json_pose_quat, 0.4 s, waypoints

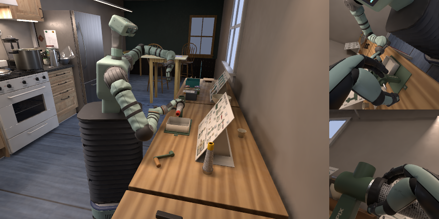R 436 -19 152, 80 48 -36, 49 -16 86, 52, tips 13 7 105, 20 72 105, 5 71 105. L 404 239 271, 22 -9 -97, 39 92 0, 45, tips 13 -10 104, 20 -68 106, 6 -68 105. Base. Camera 186 -1186 598, 11 92 -37, 99 -12 2
{"right": {"position": [0.436, -0.019, 0.152], "rotation": [0.175, 0.542, 0.623, 0.536], "gripper": 0.052, "thumb": [0.013, 0.007, 0.105], "index": [0.020, 0.072, 0.105], "middle": [0.005, 0.071, 0.105]}, "left": {"position": [0.404, 0.239, 0.271], "rotation": [0.116, 0.197, 0.973, -0.023], "gripper": 0.045, "thumb": [0.013, -0.010, 0.104], "index": [0.020, -0.068, 0.106], "middle": [0.006, -0.068, 0.105]}, "base": [0.000, 0.000, 0.000]}

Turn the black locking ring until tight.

{"right": {"position": [0.440, -0.018, 0.154], "rotation": [-0.033, 0.673, 0.599, 0.432], "gripper": 0.037, "thumb": [0.014, 0.028, 0.102], "index": [0.019, 0.061, 0.104], "middle": [0.005, 0.061, 0.103]}, "left": {"rotation": [0.115, 0.197, 0.973, -0.023], "thumb": [0.012, -0.010, 0.104], "index": [0.020, -0.068, 0.105]}}
